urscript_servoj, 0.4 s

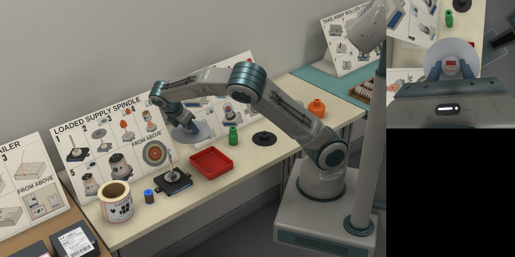R joints -40 38 -49 93 1 71 -71, 545 -40 194, -21 -44 -87, -91 42 1, 47. Torso joints 544. Base. Camera -48 1205 1133, 35 -75 -56, -92 -37 -8
servoj([-0.6914, 0.6685, -0.8557, 1.6260, 0.0095, 1.2326, -1.2353])
rq_move(147)
set_torso([0.544])
set_base([0.000, 0.000, 0.0000])

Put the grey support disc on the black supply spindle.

servoj([-0.7143, 0.7745, -0.7926, 1.4082, 0.0718, 1.3970, -1.1193])
rq_move(181)
set_torso([0.545])
set_base([0.000, 0.000, -0.0003])
